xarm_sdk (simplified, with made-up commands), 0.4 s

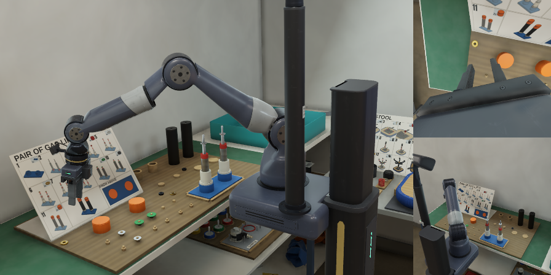R 530 446 981, 17 8 -98, 46 -89 1, 38. Base. Camera -616 1249 1589, 58 -75 -31, -80 -60 -6
arm.set_servo_cartesian([530.3, 446.2, 981.4, 179.4, -10.5, 27.7])
arm.set_gripper_position(296)
base.move(0.0, 0.0, 0.0)

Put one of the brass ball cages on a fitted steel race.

arm.set_servo_cartesian([557.3, 480.2, 900.8, 179.7, -12.0, 30.4])
base.move(0.0, 0.1, 0.0)
